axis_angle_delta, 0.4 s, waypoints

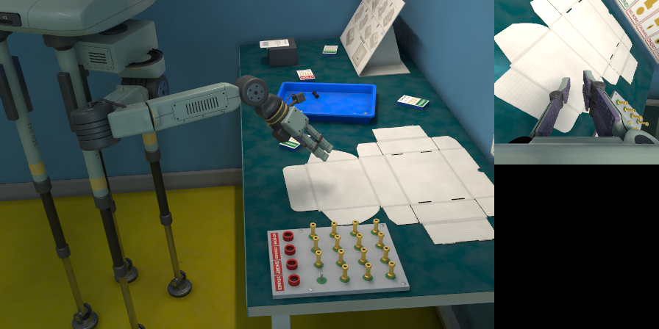R 752 -26 118, 59 32 -74, 79 -43 44, 22. Base. Camera 1121 -1182 839, -38 76 -53, 91 41 -7

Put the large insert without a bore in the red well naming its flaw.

position: -4.2 11.2 0.3; rotation: -0.56 0.12 0.82 26.8
